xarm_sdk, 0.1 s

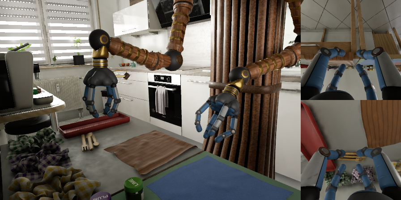R 692 -142 882, 8 0 -100, 83 55 7, 55, tips 0 -37 179, 38 0 179, 0 38 179, -38 0 179. L 386 157 788, 70 0 -71, -50 71 -49, 56, tips 0 38 179, 38 0 179, 0 -38 179, -37 0 179. Base. Camera 1007 630 1100, -58 -79 -22, -80 60 -5
right.set_servo_cartesian([691.6, -141.9, 882.5, 176.1, 2.7, 123.4])
right.set_gripper_position(240)
right.move_thumb(0.0, -37.3, 178.8)
right.move_index(37.8, 0.3, 178.8)
right.move_middle(0.2, 37.6, 178.7)
right.move_ring(-37.6, 0.1, 179.1)
left.set_servo_cartesian([385.8, 157.2, 787.8, -145.3, 30.0, -126.0])
left.set_gripper_position(243)
left.move_thumb(0.0, 37.7, 179.1)
left.move_index(37.8, 0.0, 179.2)
left.move_middle(0.1, -37.8, 179.1)
left.move_ring(-37.3, 0.1, 179.1)
base.move(0.0, 0.0, 0.0)

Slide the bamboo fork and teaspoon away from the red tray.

right.set_servo_cartesian([719.1, -147.7, 882.7, 177.4, 1.7, 121.9])
right.set_gripper_position(242)
right.move_thumb(0.0, -37.2, 178.8)
right.move_index(37.9, 0.3, 178.7)
right.move_middle(0.2, 38.0, 178.6)
right.move_ring(-38.0, 0.1, 179.1)
left.set_servo_cartesian([385.8, 157.0, 787.8, -145.3, 30.0, -126.0])
left.set_gripper_position(244)
left.move_thumb(0.0, 37.8, 179.1)
left.move_index(37.8, 0.0, 179.1)
left.move_middle(-0.7, -37.6, 179.0)
left.move_ring(-37.6, 0.0, 179.3)
base.move(-0.1, 0.0, 0.0)
